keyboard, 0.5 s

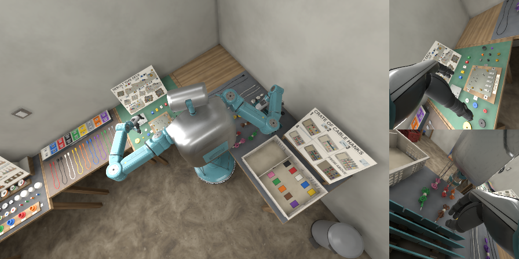R 274 1307 649, -2 100 -3, -93 -3 -37, 13, tips 15 33 124, 21 61 126, 4 61 125. L -615 1162 548, 0 100 0, -5 0 -100, 96, tips 15 12 123, 21 -106 124, 4 -106 125. Base. Camera 1450, -16 91 38, 98 17 0

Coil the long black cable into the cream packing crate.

R> a12 r30 w39 e10
